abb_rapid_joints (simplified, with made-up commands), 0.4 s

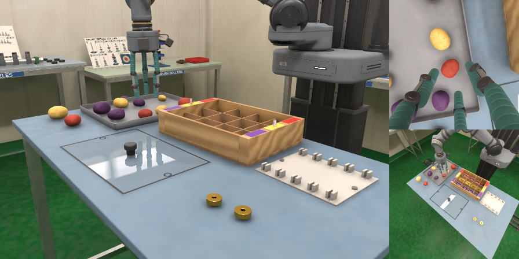R joints -7 57 47 80 -17 63 -96, 501 -312 94, -1 1 -100, -49 87 2, 55. Torso joints 796. Base. Camera 1079 649 336, -60 -74 -32, -77 63 0
MoveAbsJ [-7.4,56.6,47.3,79.8,-17.2,63.1,-95.8], v10, fine, tool0;
g_MoveTo 54.9;
Set_torso [796.2];
Set_base [0.0,0.0,0.0];

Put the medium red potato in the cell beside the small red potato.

MoveAbsJ [-6.7,56.2,49.0,78.5,-16.3,61.4,-95.6], v40, fine, tool0;
Set_base [0.0,-0.2,0.0];
